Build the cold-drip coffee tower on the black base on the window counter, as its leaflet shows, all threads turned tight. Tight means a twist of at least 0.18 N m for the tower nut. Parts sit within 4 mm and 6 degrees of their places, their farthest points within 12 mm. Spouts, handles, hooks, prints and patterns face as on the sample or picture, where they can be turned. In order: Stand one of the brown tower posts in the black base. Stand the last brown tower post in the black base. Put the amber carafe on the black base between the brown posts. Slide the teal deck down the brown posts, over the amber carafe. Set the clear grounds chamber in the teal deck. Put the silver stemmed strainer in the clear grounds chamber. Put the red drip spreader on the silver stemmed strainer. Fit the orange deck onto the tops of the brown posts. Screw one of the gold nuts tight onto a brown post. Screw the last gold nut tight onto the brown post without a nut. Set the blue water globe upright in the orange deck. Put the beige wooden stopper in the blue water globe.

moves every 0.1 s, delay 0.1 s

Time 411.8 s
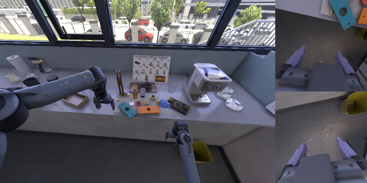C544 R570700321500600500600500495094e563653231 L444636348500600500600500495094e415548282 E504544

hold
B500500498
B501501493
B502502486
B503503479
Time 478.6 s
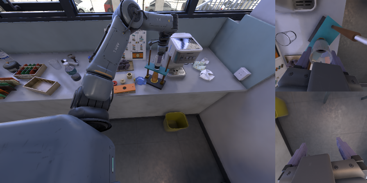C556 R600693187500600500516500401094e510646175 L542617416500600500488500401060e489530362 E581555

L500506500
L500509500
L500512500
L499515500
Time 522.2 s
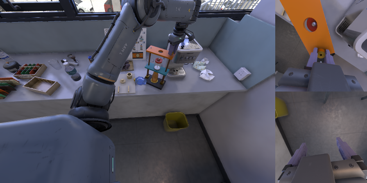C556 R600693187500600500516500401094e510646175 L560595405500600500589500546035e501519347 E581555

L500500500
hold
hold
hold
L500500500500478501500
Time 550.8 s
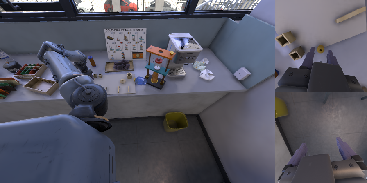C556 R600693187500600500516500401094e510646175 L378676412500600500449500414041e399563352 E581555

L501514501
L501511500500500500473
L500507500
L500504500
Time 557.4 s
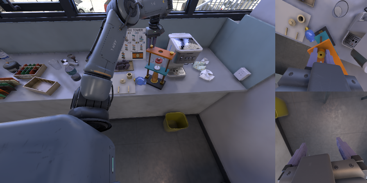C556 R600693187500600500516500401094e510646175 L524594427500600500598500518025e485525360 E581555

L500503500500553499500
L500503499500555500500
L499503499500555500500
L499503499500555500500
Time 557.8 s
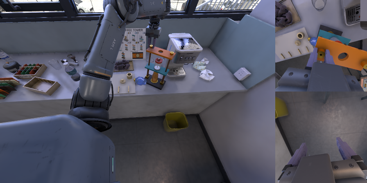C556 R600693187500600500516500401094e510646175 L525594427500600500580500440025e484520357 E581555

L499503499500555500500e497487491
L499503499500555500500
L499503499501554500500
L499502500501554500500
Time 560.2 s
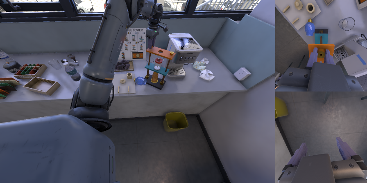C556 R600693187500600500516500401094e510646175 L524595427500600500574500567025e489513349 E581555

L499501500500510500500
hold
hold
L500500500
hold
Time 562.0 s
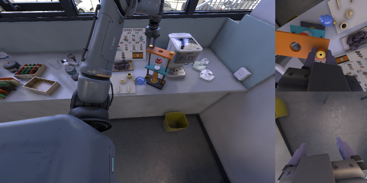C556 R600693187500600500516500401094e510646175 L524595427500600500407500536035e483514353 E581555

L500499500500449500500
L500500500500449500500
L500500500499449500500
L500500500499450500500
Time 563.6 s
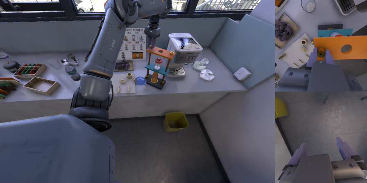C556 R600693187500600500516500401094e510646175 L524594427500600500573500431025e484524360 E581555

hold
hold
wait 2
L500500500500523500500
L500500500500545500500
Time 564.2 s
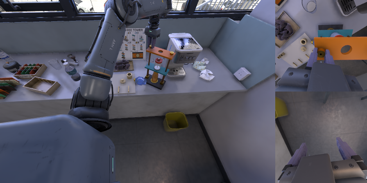C556 R600693187500600500516500401094e510646175 L524594427500600500569500428025e483523359 E581555

L500500500500552500500
L500500500500552500500
L500500500500552500500
L500500500500553500500
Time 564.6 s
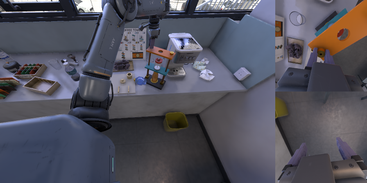C556 R600693187500600500516500401094e510646175 L524594427500600500497500400025e483519357 E581555

L500500500500552500500
L500500500501552500500
L500500499501552500500
L500500500500552500500
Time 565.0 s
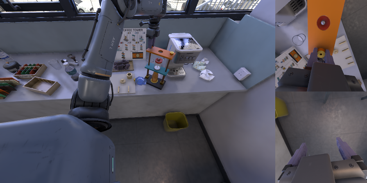C556 R600693187500600500516500401094e510646175 L524594427500600500425500434025e483515353 E581555

L500501500500552500500
L500501500501552500500
L500501500500552499500
L500501500500553499500
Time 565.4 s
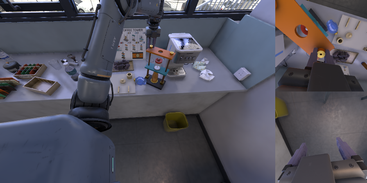C556 R600693187500600500516500401094e510646175 L524594427500600500400500508025e484513351 E581555

L500501500501553500500
L500501500500552500500
L500501500500552499500
L500501500500552499500
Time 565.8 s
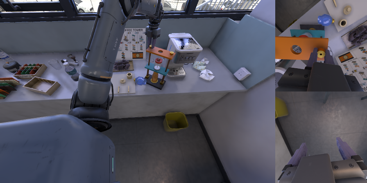C556 R600693187500600500516500401094e510646175 L524594427500600500438500578025e487512349 E581555

L500501500500552499500
L500501500500552499500
L500501500500552500500e501501500
L500501500500553500500
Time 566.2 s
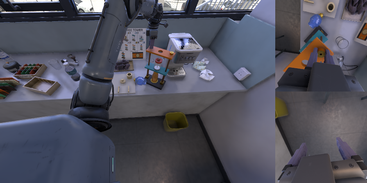C556 R600693187500600500516500401094e510646175 L524594427500600500514500599025e489512348 E581555

L500501500500553500500e499500500
L500501500500550500510
L500501500500536500500
L499501500500521499500e498499501
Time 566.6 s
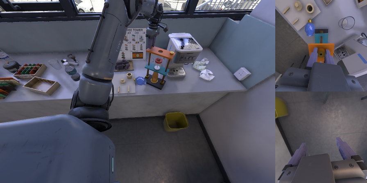C556 R600693187500600500516500401094e510646175 L524594427500600500578500562025e489513348 E581555

L500500500500510500500
L501499500500503500500
hold
hold
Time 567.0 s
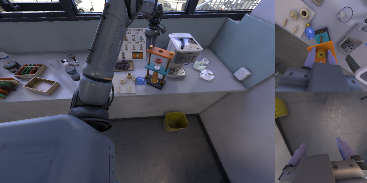C556 R600693187500600500516500401094e510646175 L524594427501600500586500551035e489512349 E581555

hold
hold
L500500500500477500500
L500500500500455500500
L499500500500448500500
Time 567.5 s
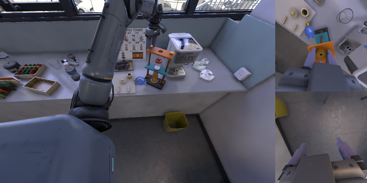C556 R600693187500600500516500401094e510646175 L524594427501600500571500570035e487512349 E581555

L499501500500447500500
L500500500500447500500
L500500500500447500500
L501499500500447500500
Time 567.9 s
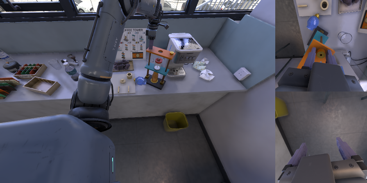C556 R600693187500600500516500401094e510646175 L524595427501600500497500600035e484512350 E581555

L500500500499447500500
L500500500499447500500
L500500500500448501500
L500500500500448501500
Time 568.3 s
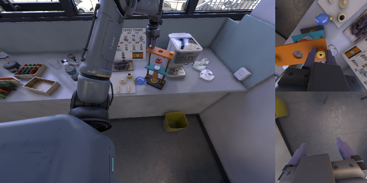C556 R600693187500600500516500401094e510646175 L524594427501600500425501566035e483514353 E581555

L500500500500447500500
L500501501500447500500e499512510
L500500500500448500500
L499500500499447500500
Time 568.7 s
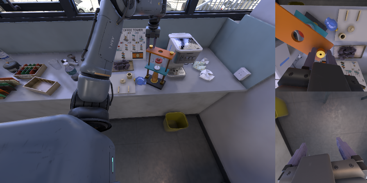C556 R600693187500600500516500401094e510646175 L524595427501600500400501490035e482518356 E581555

L500500500499447500500
L500501500500448501500
L500501500500448501500
L500500500500447500500
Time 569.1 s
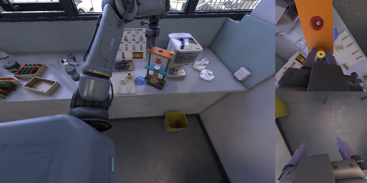C556 R600693187500600500516500401094e510646175 L524594427500600500439500421035e483523359 E581555

L500500500499447500500e501503501
L500500500499447500500e501499499
L500500500500447500500e501500500
L500500500500447500500e500500500
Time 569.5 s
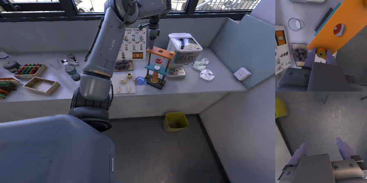C556 R600693187500600500516500401094e510646175 L524595427500600500517500401035e483524360 E581555

L499499500500450500479e500499499
L500499500500463500500
L500500500500478500500e500500500
L500500500500490500500
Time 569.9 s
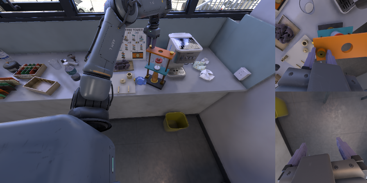C556 R600693187500600500516500401094e510646175 L524594427500600500573500431035e483524360 E581555

hold
L500500500
hold
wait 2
L500500500500523500500
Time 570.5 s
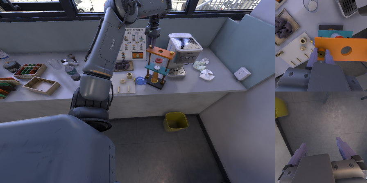C556 R600693187500600500516500401094e510646175 L524594427500600500576500435024e483524360 E581555

L500500500500546500500
L500500500500553500500
L500500500500553500500
L500500500500553500500
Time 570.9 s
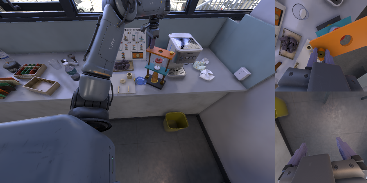C556 R600693187500600500516500401094e510646175 L524594427500600500521500402024e483519357 E581555

L500500500500553500500
L500500500500553500500
L500501500500552500500
L500501499500552500500
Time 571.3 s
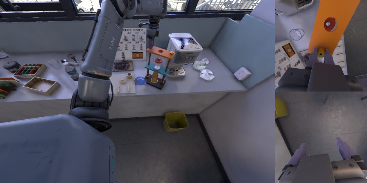C556 R600693187500600500516500401094e510646175 L524594427500600500443500418024e483516354 E581555

L499501499501553500500
L499501500501553500500
L500501500500553500500
L500501500500553500500
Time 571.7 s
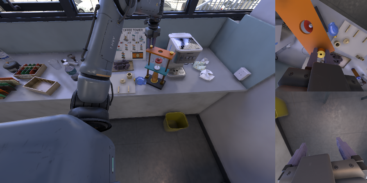C556 R600693187500600500516500401094e510646175 L524594427500600500401500486024e484513351 E581555

L500501500500553500500
L500501500500553500500
L499501500500553500500
L499501500500553500500
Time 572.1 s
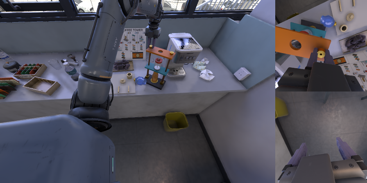C556 R600693187500600500516500401094e510646175 L524594427500600500423500563024e486512349 E581555

L500501500500552500500
L500501500500552500500
L500501500500553500500
L499501500500553499500e501500500
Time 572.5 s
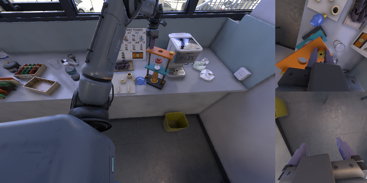C556 R600693187500600500516500401094e510646175 L524594427500600500493500600024e489513348 E581555

L499501500500553499500e498499500
L500501500500553500500e498500500
L500501500500550500511
L500501500500537500500e500500500
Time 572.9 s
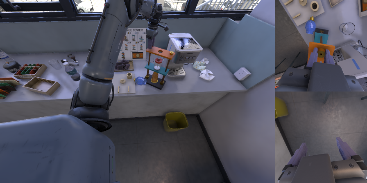C556 R600693187500600500516500401094e510647175 L524595427500600500568500573024e489513349 E581555

L500501501501522500500
L500500500500510500500
L500499500500503500500
hold
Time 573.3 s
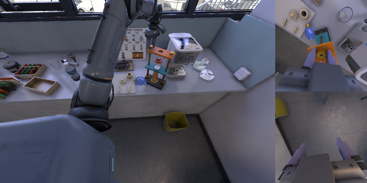C556 R600693187500600500516500401094e510646175 L524595427500600500587500550035e489513349 E581555

hold
hold
hold
L501500500500477500500
L501500500500454500500
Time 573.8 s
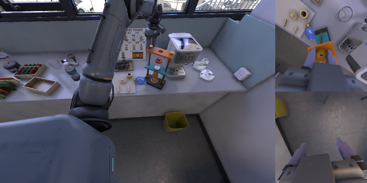C556 R600693187500600500516500401094e510646175 L524595427500600500579500562035e488512349 E581555

L500500499500447500500
L500501499500447500500
L500500500500447500500
L500500500499447500500
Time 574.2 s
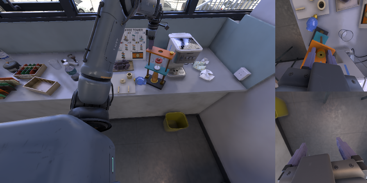C556 R600693187500600500516500401094e510646175 L524595427500600500508500600035e485512350 E581555

L500500500500447500500
L500500500500447500500
L500500500500448500500
L500500500500448500500
